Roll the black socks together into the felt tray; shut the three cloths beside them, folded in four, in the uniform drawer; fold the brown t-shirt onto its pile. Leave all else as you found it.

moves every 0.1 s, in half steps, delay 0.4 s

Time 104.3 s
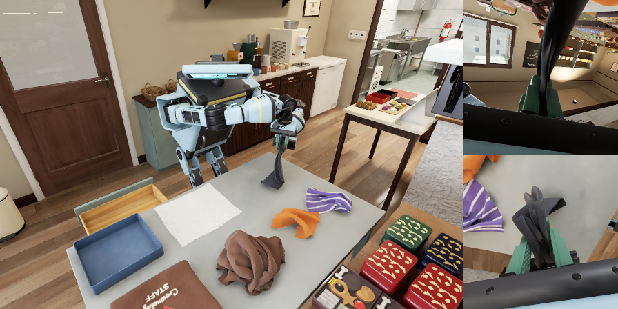C531 R561649518500600500408500539036e486606504 L559654514461505408592501461005e604646638

R497476492500500498511
R495460488
R493450485500500500511
R493446483
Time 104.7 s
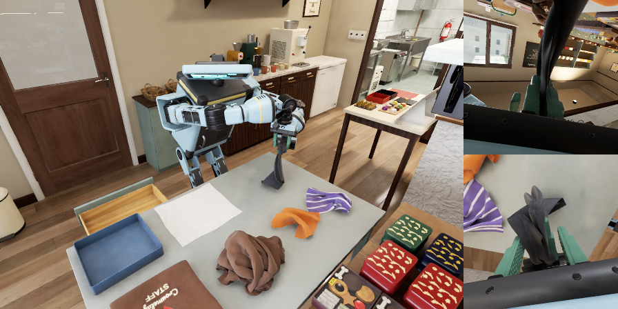C531 R561649518500600500408500539055e485605504 L559654514461505408592501461005e604646638

R495446484500500500511
R495454486
R495466490
R498482496
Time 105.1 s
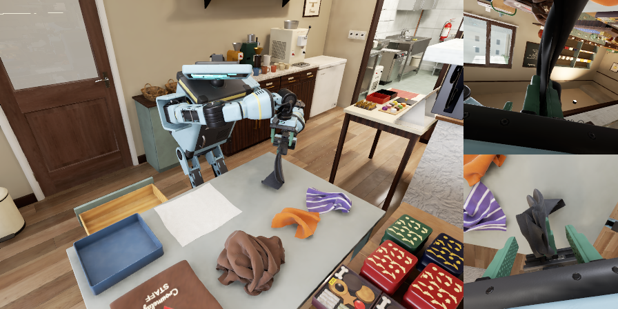C531 R559641515500600500408501540077e484602504 L559654514461505408592501461005e604646638

R500496498
hold
hold
L500500500486502469500
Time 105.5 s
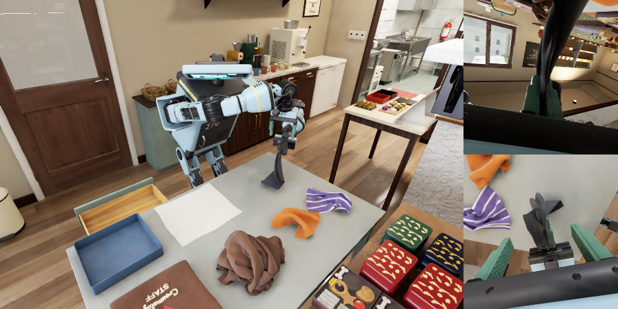C531 R558631512501600500408501540088e484597506 L559654514461505408592501461005e604646638

L500500500473504436500
L500500500468504425500
L500500500468504425500e502488498
L500502500468504425500e508468495
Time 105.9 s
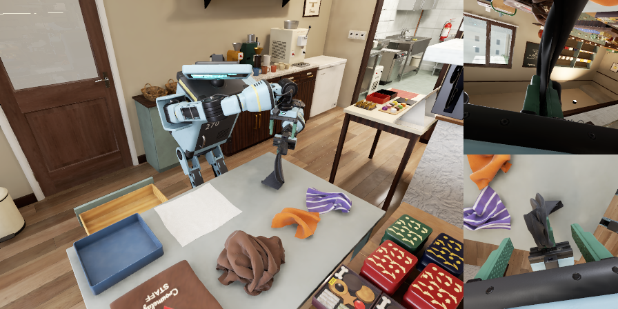C531 R558631512500600500408500540088e484597506 L559654514461505408591490461005e604647638

L500498500468504425500e506472494
L500498500470504426500
L500502500470504424500e502496502
L500502500468504423500e498512502
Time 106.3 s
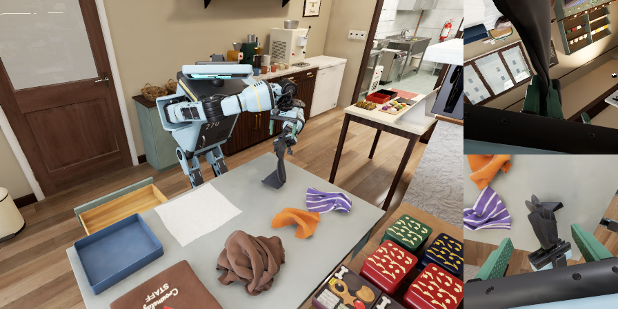C531 R558631512500600500408500540088e484597506 L559654514461504408568434468005e604644637

L498500500468504425500e496526506
L498500500468504425500
L500498500468504425500
L500500500468504423500
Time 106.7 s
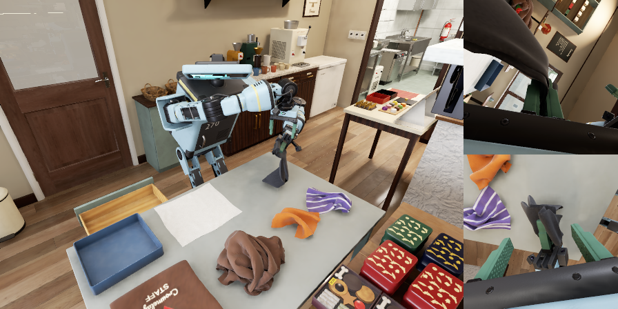C531 R558631512500600500408500540088e484597506 L559654514461505408525405484005e605642637

L500498500468504423500
L500500500468504425500
L500500500468504425500
L500500500468504425500
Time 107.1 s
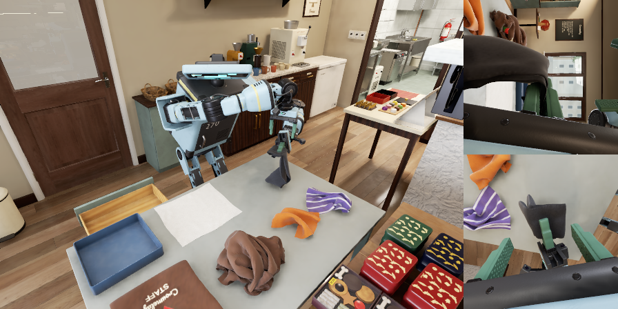C531 R558631512500600500408500540088e484597506 L559654514461505408461408511005e604646638

L500500500468504425500
L500500500468504425500
L500500500470504426500
L500500500470504426500
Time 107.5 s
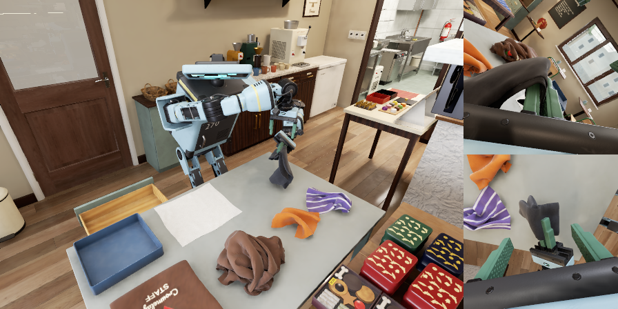C531 R558631512500600500408500540088e484597506 L559654514461505408423443529005e604646638

L500500500468504425500
L500500500468504425500
L500500500468504425500
L500498500468504425500
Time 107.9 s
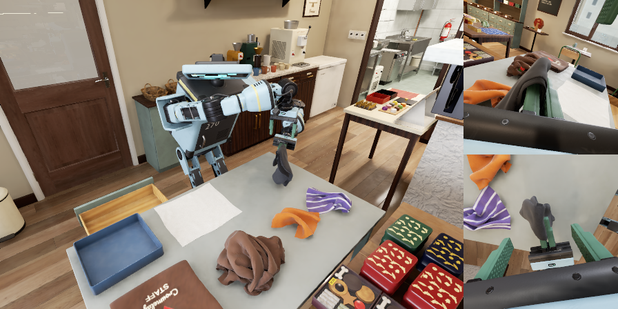C531 R558631512500600500408500540088e484597506 L559654514461505408409510539005e604646637

L500500500468504425500
L500500500468504425500
L500500500470504426500
L500500500470504426500
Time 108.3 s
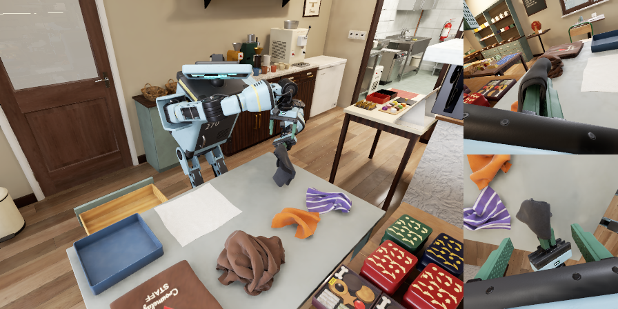C531 R558631512500600500408500540088e484597506 L559654514461505408433567532005e604646637

L500500500471504432500
L500500502481502458500
L500500500493500485500
L500500500
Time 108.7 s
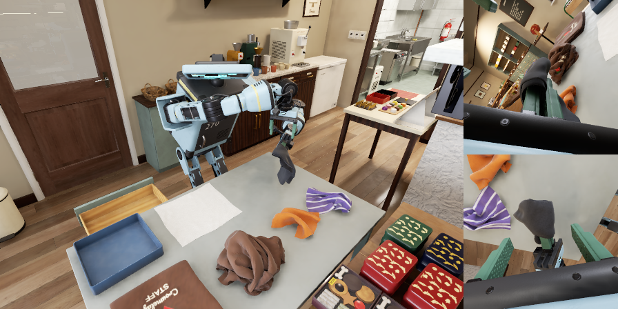C531 R558631512500600500408500540088e484597506 L559654514461505408482598513005e604645637

hold
hold
hold
hold
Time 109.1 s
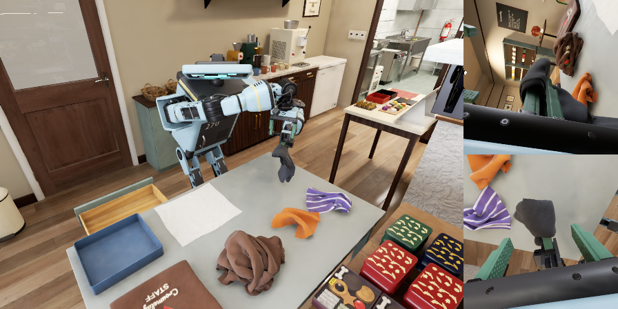C531 R558631512500600500408500540088e484597506 L559654514461505408502600505005e604646637

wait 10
L500500500486502469500
L500500500473504436500
L500500500468504425500
L500500500468504425500
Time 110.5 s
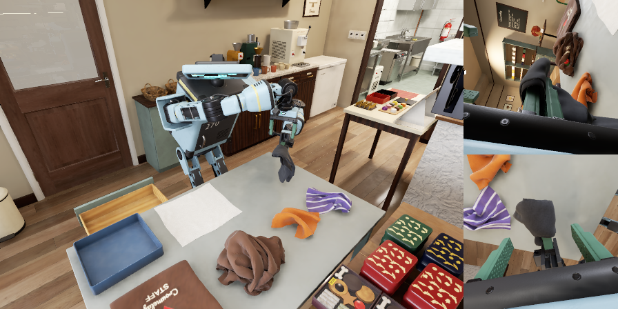C531 R558631512500600500408500540088e484597506 L559654514461505408501600505005e604646638

L500500500468504425500
L500498500468504423500
L500500500468504425500
L500500500468504425500
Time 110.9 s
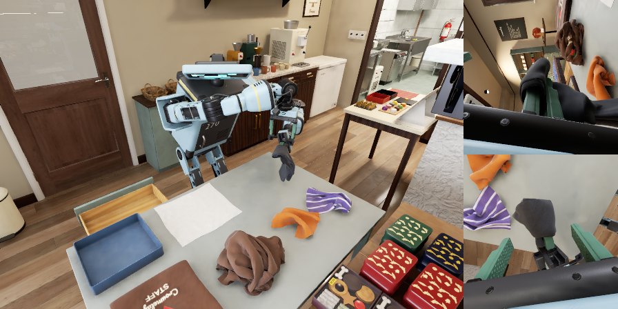C531 R558631512500600500408500540088e484597506 L559654514461505408538592489005e604646638

L500500500468504425500
L500498500468504425500
L500500500470504426500
L500500500470504426500
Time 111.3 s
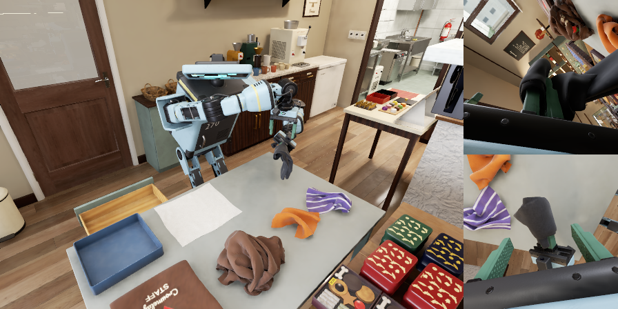C531 R558631512500600500408500540088e484597506 L559654514461505408584544467005e604646638

L500500500468504425500
L500502500468504425500
L500500500468504425500
L500500500468504425500
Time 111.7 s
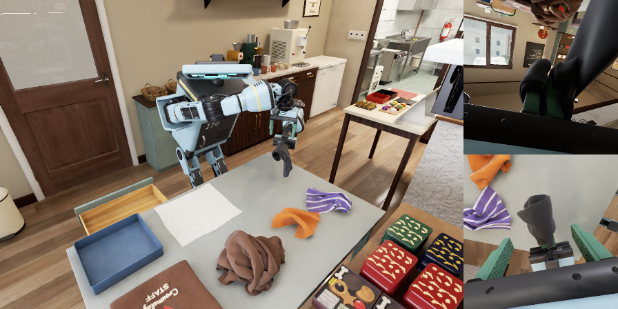C531 R558631512500600500408500540088e484597506 L559654514461505408590482461005e604645637

L500500500470504426500
L500500500470504426500e502498498
L500500500468504425500
L500500500471504430500e506474494
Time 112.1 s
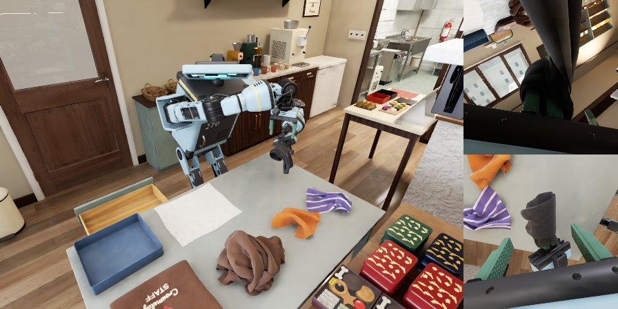C531 R558631512500600500408500540088e484597506 L559654514461504408567433468005e604646638

L500500500481502456500e509466493
L500498500493502485500
hold
hold
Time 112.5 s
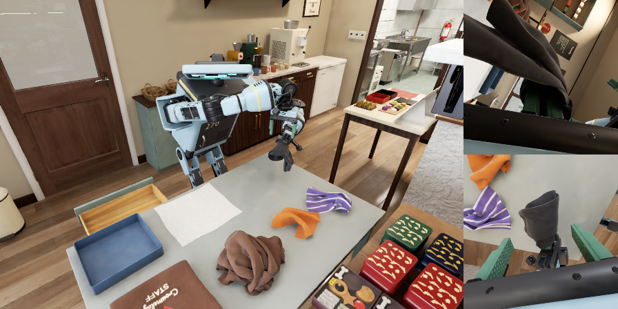C531 R558631512500600500408500540088e484597506 L559654514461505408518402488005e604646638

L500500500500500500500
hold
hold
hold
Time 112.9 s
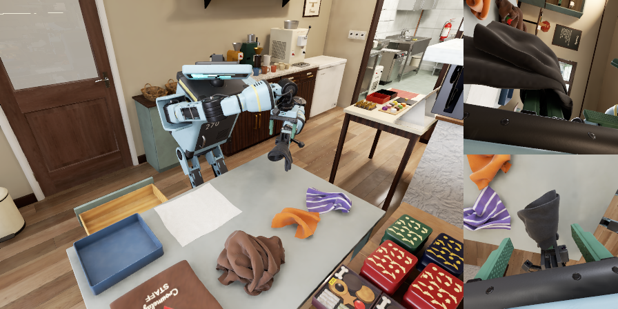C531 R558631512500600500408500540088e484597506 L559654514461505408499400495005e605641637

hold
hold
hold
hold
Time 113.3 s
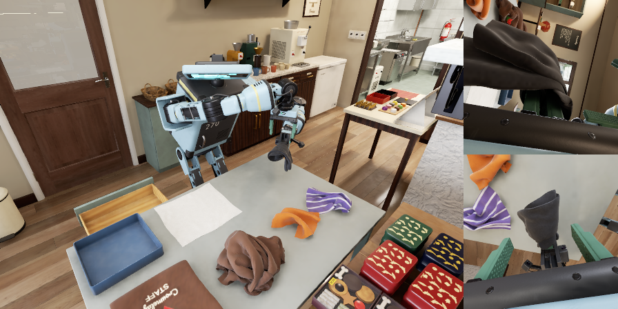C531 R558631512500600500408500540088e484597506 L559654514461505408499400495005e605642637

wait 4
L500500500488502471500
L500500500476504442500e502490500
L500500500471504434500e502490498
L500500500471504434500e500498500
L500502500471504434500
L500498500471502434500e493540508
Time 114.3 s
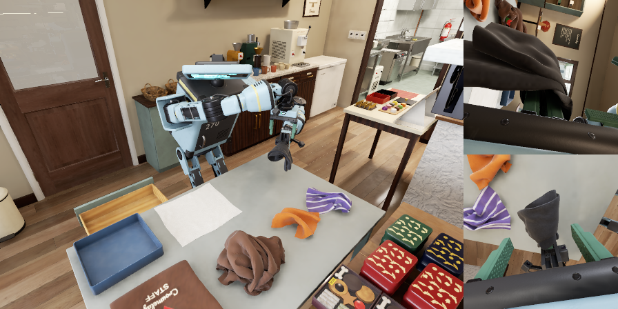C531 R558631512500600500408500540088e484597506 L559654514461505408490400499005e605641637

L500500500471502432500
L502500502471504432500
L500498500471504432500
L500500500471504434500
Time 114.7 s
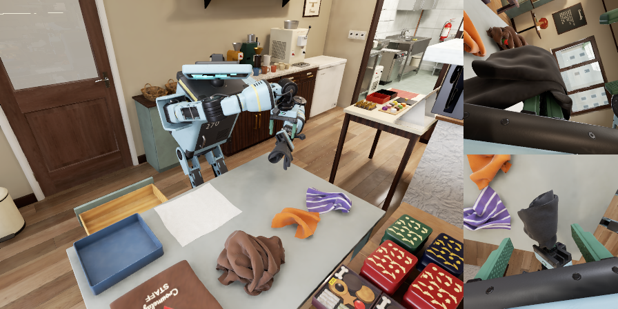C531 R558631512501600500408501540088e484597506 L559654514461505408444420520005e605641636

L500502500471504434500
L502500500471502434500
L500500500471502434500
L500500500473504434500
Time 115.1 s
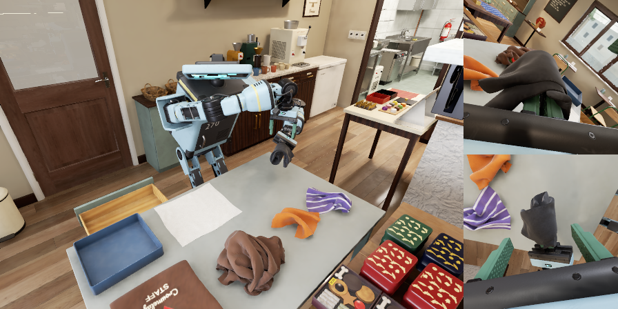C531 R558631512500600500408501540088e484597506 L559654514461505408411471536005e604645637

L500500500473504434500
L500500500473504438500
L500500500483502463500
hold
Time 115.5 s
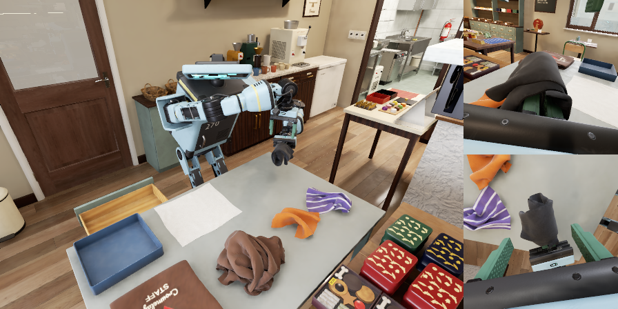C531 R558631512500600500408500540088e484597506 L559654514461505408410519539005e604647638

L500500500500500498500
hold
hold
hold
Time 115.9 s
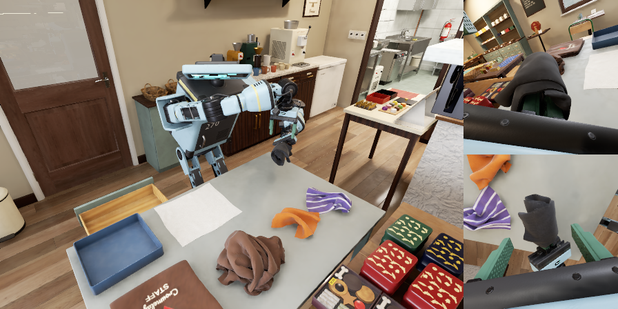C531 R558631512500600500408500540088e484597506 L559654514461505408428560534005e604646638

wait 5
R498510498
R498522496
R500532494
R500538494500500500503e499510492
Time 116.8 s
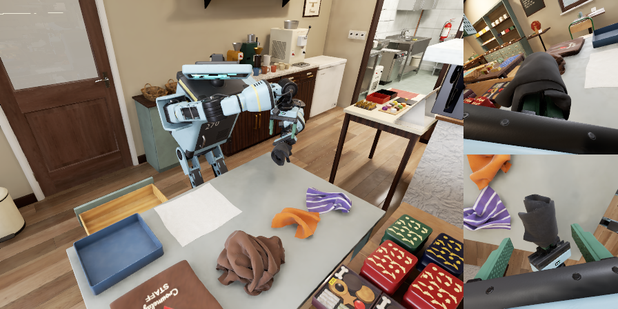C531 R558631512500600500408500540088e484597506 L559654514461505408428561534005e604646638

R500540496e495512490
R498540496500500500504
R498542496
R500536496
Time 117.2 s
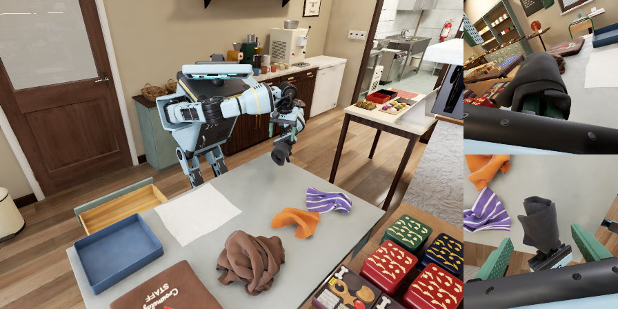C531 R558635511500600500408500540088e484600505 L559654514461505408428561534005e604646638

R500532498
R500530500500500500496
R500528500
R500526500500500500493
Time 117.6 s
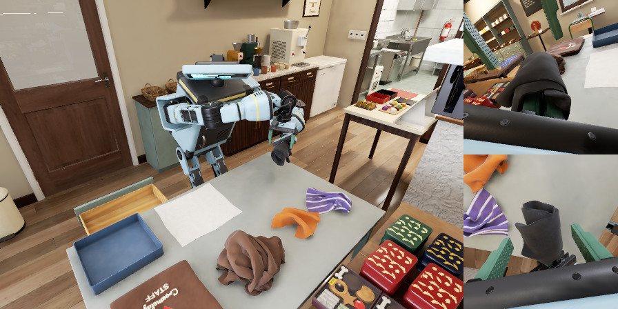C531 R558645510500600500408500540093e482604502 L559654514461505408428561534005e604646638

R498524500
R500522500500500500495
R500520500
R500520500500500500494
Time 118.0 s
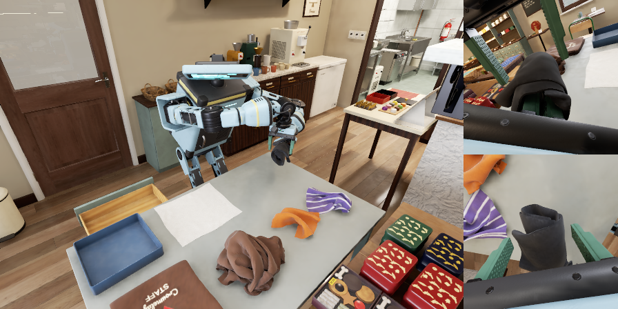C531 R558651510500600500408500540088e482607501 L559654514461505408428561534005e604646638

R498520500
R498518500500500500495
R498516502
R498516502500500500494
